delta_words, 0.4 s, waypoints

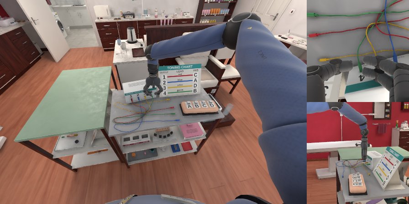R -5 643 720, -1 100 0, -100 -1 2, 19, tips 0 -22 158, 15 20 160, -15 21 160. Base. Camera 751, 0 71 70, 100 0 0

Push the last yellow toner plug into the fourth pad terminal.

R right 63 up 2 away 3 tipnear 1 cw 42 close 1t500500500i500501500m500500500 B500500499
